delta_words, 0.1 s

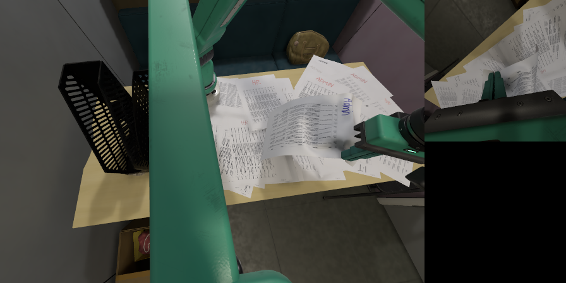R 324 323 91, 0 100 0, -96 0 29, 2. Camera 560, 0 93 36, 100 0 0

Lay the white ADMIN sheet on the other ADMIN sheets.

R right 43 up 7 away 51 cw 12 close 2
